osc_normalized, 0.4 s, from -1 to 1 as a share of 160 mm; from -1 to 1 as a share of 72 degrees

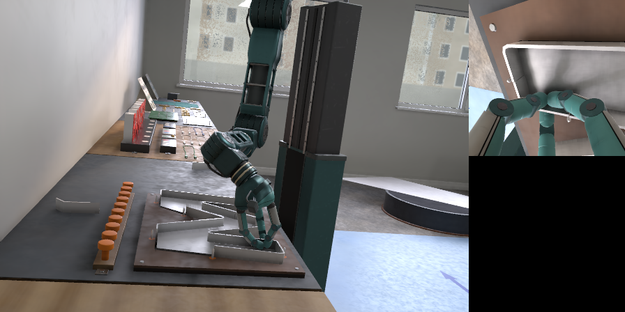R 187 326 35, -30 9 -95, 53 -81 -25, 3, tips 0 -8 152, 8 4 152, -11 7 153. Base. Camera 673 1214 422, -39 -90 -19, -92 38 11

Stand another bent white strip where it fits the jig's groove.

[-0.001, -0.005, 0.000, 0.000, 0.000, 0.000, 0.75, 0.000, -0.065, 0.004, 0.045, 0.027, 0.005, -0.042, 0.029, -0.001, 0.000, 0.000, 0.000]
